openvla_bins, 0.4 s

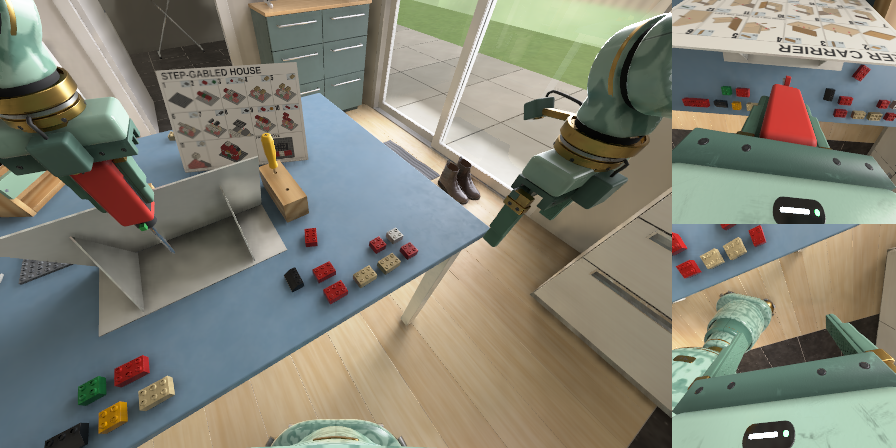R 279 -1 375, 0 64 77, 91 -32 27, 110. L -290 -37 346, -5 61 79, 93 -27 26, 42. Base. Head 0 50. Camera 550, 0 -64 -77

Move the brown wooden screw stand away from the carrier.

128 128 128 128 128 128 255 128 128 128 128 128 128 74 156 77 115 128 128
